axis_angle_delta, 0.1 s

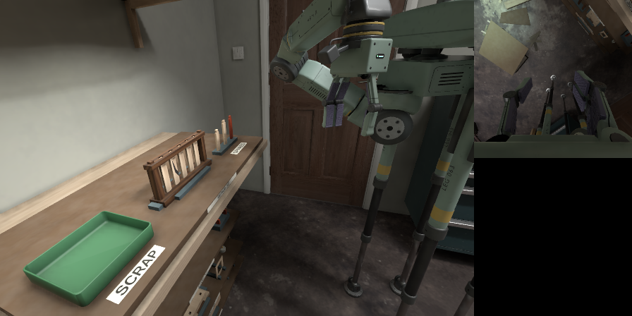R 464 227 225, 5 8 -100, 36 -93 -6, 74. Camera 686 659 370, 2 -90 -43, -100 2 -7

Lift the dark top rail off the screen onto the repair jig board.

position: 3.3 -1.4 0.2; rotation: 0.15 0.06 -0.99 28.9; gripper: 4.4
